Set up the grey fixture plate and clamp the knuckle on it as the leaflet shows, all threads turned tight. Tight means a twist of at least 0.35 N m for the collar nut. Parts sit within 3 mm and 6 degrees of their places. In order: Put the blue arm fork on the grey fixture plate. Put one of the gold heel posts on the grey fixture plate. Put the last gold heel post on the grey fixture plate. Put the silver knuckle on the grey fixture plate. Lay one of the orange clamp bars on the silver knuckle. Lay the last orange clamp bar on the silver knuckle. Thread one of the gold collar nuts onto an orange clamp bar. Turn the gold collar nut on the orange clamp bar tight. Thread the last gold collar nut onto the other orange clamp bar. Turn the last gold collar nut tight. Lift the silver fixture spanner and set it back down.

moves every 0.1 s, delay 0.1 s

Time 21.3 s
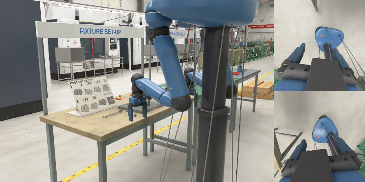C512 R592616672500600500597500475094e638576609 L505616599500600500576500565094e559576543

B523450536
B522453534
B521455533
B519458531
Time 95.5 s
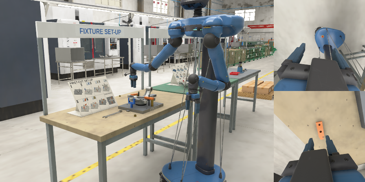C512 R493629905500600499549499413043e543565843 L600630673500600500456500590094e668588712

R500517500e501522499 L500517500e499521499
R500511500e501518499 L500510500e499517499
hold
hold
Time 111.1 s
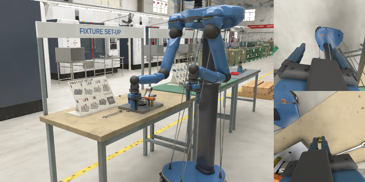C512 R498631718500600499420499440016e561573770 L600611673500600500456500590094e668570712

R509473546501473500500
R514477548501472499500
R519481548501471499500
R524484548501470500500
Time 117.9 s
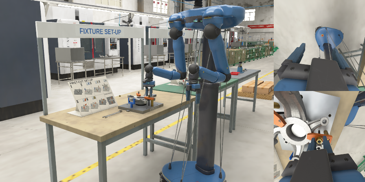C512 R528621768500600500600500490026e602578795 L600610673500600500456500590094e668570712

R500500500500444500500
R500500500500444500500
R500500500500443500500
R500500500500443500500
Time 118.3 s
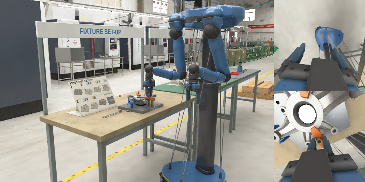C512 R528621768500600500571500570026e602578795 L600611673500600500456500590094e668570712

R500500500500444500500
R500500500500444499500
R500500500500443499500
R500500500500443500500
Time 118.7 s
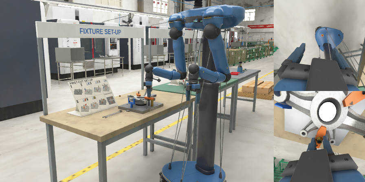C512 R528621768500600500492500600026e601578795 L600611673500600500456500590094e668570712

R500500500500444500500
R500499500500444500500
R500499500500444500500
R500500500500443500500
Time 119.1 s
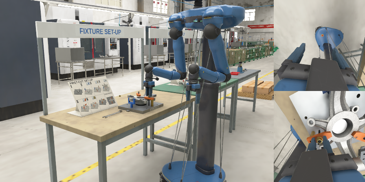C512 R528621768500600500419500558026e601578795 L600611673500600500456500590094e668570712

R500500500500443500500
R500500500500444500500
R500500500500444500500
R500500500500443500500
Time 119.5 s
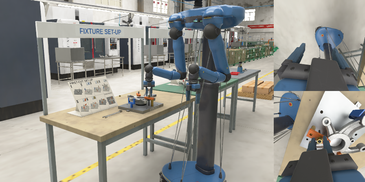C512 R528621768500600500403500475026e601578795 L600611673500600500456500590094e668570712

R501500500500443500500
R501500500500448500500
R500500500500468500500
R500500500500489500500
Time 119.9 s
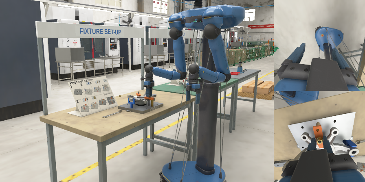C512 R528621768500600500450500413026e602578795 L600611673500600500456500590094e668570712

hold
hold
R500499500500500500474
hold
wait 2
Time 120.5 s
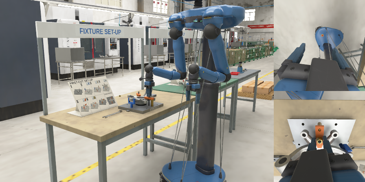C512 R528621768500600500454500411025e602578795 L600611673500600500456500590094e668570712

hold
hold
R500500500500504500500
R500500500500525500500
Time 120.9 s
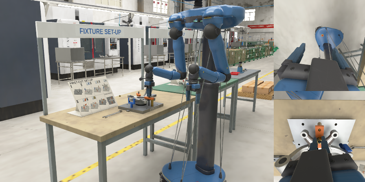C512 R528621768500600500454500411016e602578795 L600611673500600500456500590094e668570712

R500500501500546500500
R500500501500555500500
R500500501500556500500
R500500501500556500500
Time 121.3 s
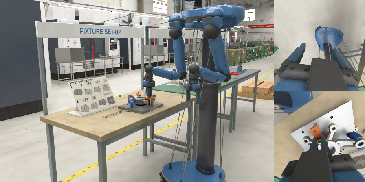C512 R528621768500600500408500462016e602578795 L600611673500600500456500590094e668570712

R500500501500557500500
R501500501500557500500
R501500501500556500500
R501500501500556500500
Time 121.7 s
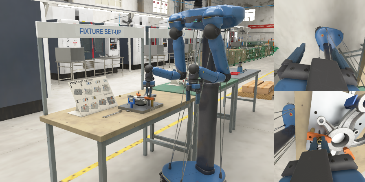C512 R528621768500600500411500546016e602578795 L600611673500600500456500590094e668570712

R501500501501557500500
R501500501501557500500
R501500501500556500500
R502500500500557500500
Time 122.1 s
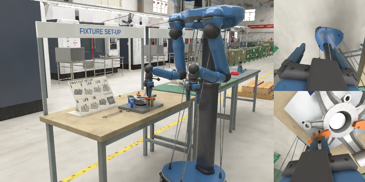C512 R528621768500600500478500598016e602578795 L600611673500600500456500590094e668570712

R502500500500557500500
R502500500500556500500
R502500500500556500500
R501500500500557500500
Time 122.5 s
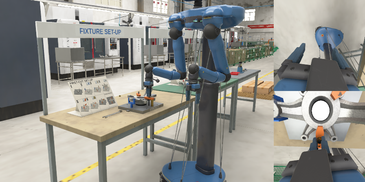C512 R528621768500600500561500580016e602578795 L600611673500600500456500590094e668570712

R501500500500557500500
R501500499500557500500
R501500499500556500500
R501500499500556500500
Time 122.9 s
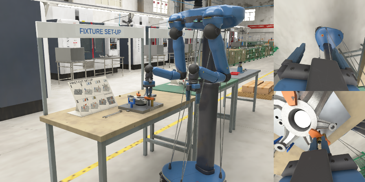C512 R528621768500600500600500504016e602578795 L600611673500600500456500590094e668570712

R501500499500557500500
R500500499500557500500
R500500499500552500500
R500500499500532500500
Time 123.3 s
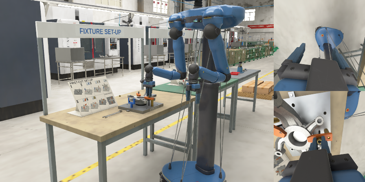C512 R528621768500600500568500427016e602578795 L600611673500600500456500590094e668570712

R500500500500511500500
hold
hold
hold
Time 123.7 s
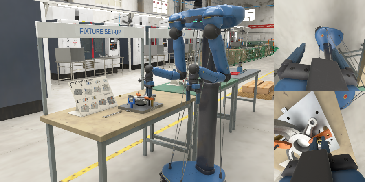C512 R528621768500600500553500415016e602578795 L600610673500600500456500590094e668570712

R500500499500500500510
hold
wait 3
R500500500
R500500501500496500500
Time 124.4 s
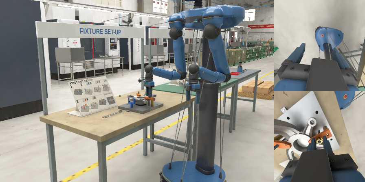C512 R528621768500600500553500415026e602578795 L600611673500600500456500590094e668570712

R500500501500475500500
R500500500500454500500
R500500500500446500500
R500500500500444500500
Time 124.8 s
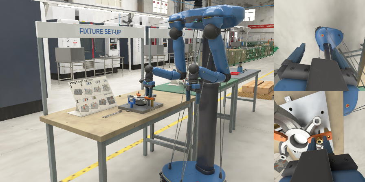C512 R528621768500600500586500449026e602578795 L600611673500600500456500590094e668570712

R500499500500443500500
R500499500500443499500
R500500500500443499500
R500500500499444500500
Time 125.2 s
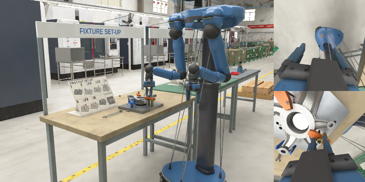C512 R528621768500600500594500534026e601578795 L600611673500600500456500590094e668570712

R500500500499444500500
R500500500500444500500
R500500500500444500500
R500500500500443500500
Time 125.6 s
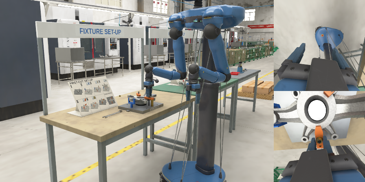C512 R528621768500600500535500594026e602578795 L600611673500600500456500590094e668570712

R500499500500443500500
R500499500500444500500
R500500500500444500500
R500500500500443500500
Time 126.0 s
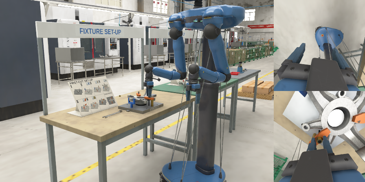C512 R528621768500600500451500587026e602578795 L600611673500600500456500590094e668570712

R500500500500443500500
R500500500500444500500
R500500500500444500500
R501500500500443500500
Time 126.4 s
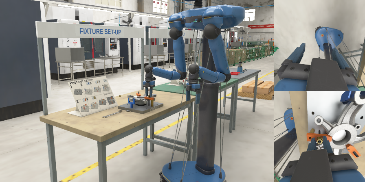C512 R528621768500600500402500518026e602578795 L600611673500600500456500590094e668570712

R501500500500443500500
R500499500500443500500
R500499500500444500500
R500500500500448500500
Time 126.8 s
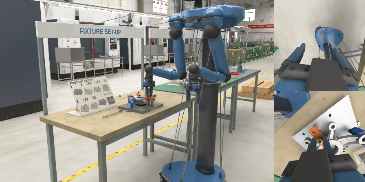C512 R528621768500600500423501436026e602578795 L600611673500600500456500590094e668570712

R500500500500468500500
R500500500500489500500
hold
hold
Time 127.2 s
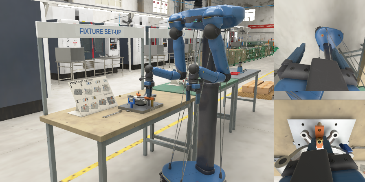C512 R528621768500600500454501411026e601578795 L600611673500600500456500590094e668570712

R500500500500500500474
hold
hold
hold
R500499500500504500500
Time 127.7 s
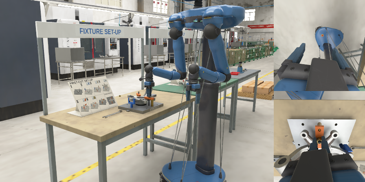C512 R528621768500600500454501411017e601578795 L600611673500600500456500590094e668570712

R500500500500525500500
R500500500500546501500
R500500501500554501500
R500500501500556500500
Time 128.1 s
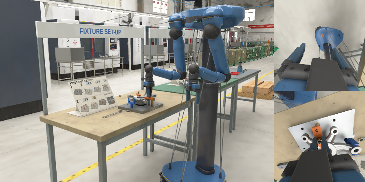C512 R528621768500600500418500442016e602578795 L600611673500600500456500590094e668570712

R500500501500557500500
R500500501500557500500
R501500501500556500500
R501500501500556500500
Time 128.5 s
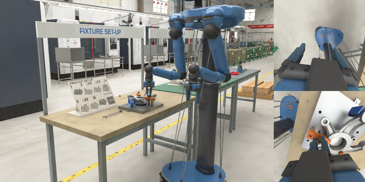C512 R528621768500600500403500526016e602578795 L600611673500600500456500590094e668570712

R501500501500557500500
R501500501500557500500
R501500501500556500500
R501500501500556500500
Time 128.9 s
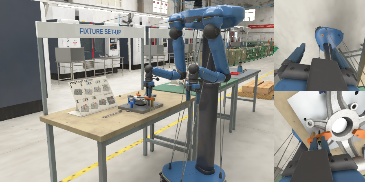C512 R528621768500600500457500590016e602578795 L600611673500600500456500590094e668570712

R501500500500557500500
R501500500500557500500
R501500500500556500500
R501500500500556500500
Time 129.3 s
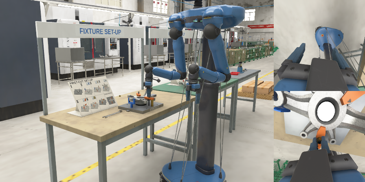C512 R528621768500600500542500591016e602578795 L600611673500600500456500590094e668570712

R501500500500557500500
R501500500500557500500
R501500500500556500500
R501500499500556500500
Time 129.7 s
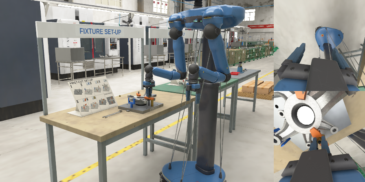C512 R528621768500600500597500526016e602578795 L600611673500600500456500590094e668570712

R501500499500557500500
R501500499500557500500
R500500499500556500500
R500500499500552500500
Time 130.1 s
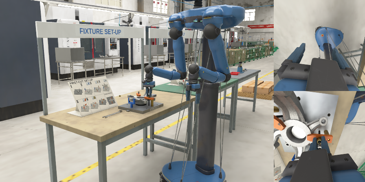C512 R528621768500600500582500443016e602578795 L600610673500600500456500590094e668570712

R500499500500532500500
R500499500500511500500
hold
hold
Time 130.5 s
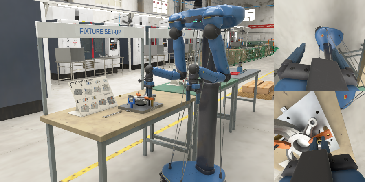C512 R528621768500600500554500416016e602578795 L600611673500600500456500590094e668570712

R500499500500500500510
hold
hold
hold
hold
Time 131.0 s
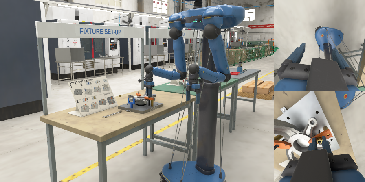C512 R528621768500600500554500416026e602577795 L600611673500600500456500590094e668570712

hold
R500500500500496500500
R500500500500476500500
R500500500500455500500
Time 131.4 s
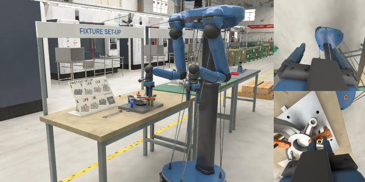C512 R528621768500600500566500425026e602578795 L600611673500600500456500590094e668570712

R500500500500445500500
R500500500500443500500
R501500500500444500500
R501500500500444499500
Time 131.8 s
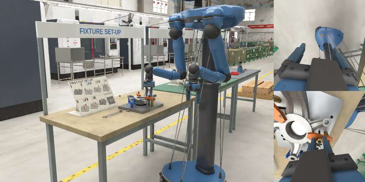C512 R528621768500600500600500490026e602578795 L600611673500600500456500590094e668570712

R500500500500443499500
R499500500500443500500
R500500500500443500500
R500500500500444500500
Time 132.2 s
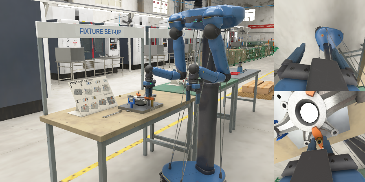C512 R528621768500600500563500578026e602578795 L600611673500600500456500590094e668570712

R500499500500444500500
R500499500500444500500
R500500500500444500500
R500500500500443500500
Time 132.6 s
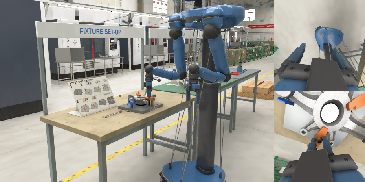C512 R528621768500600500482500598026e602578795 L600611673500600500456500590094e668570712

R500500500500443499500
R500500500500444499500
R500500500500444500500
R500500500500443500500
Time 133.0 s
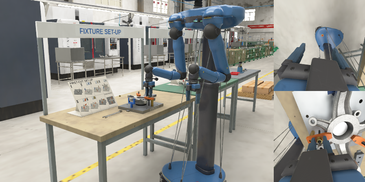C512 R528621768500600500413500549026e602578795 L600611673500600500456500590094e668570712

R500499500500443500500
R500499500500443500500
R500500500500444500500
R500500500500444500500
